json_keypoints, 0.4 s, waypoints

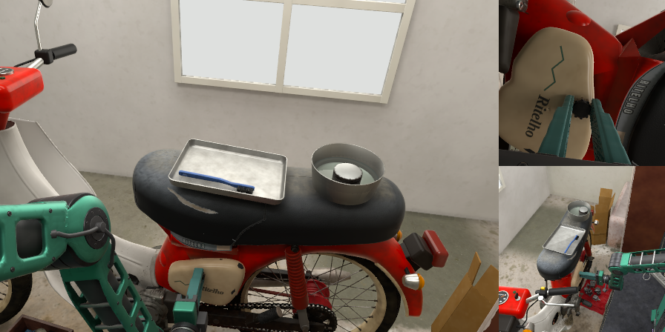R 902 -289 333, 100 -2 -7, 7 6 100, 24. Camera 237 -408 1106, 85 1 -53, 4 -100 6
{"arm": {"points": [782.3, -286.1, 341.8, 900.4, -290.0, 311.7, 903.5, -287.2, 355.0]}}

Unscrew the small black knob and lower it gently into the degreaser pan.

{"arm": {"points": [782.8, -287.7, 342.5, 901.5, -299.7, 326.2, 903.1, -283.4, 337.7]}}
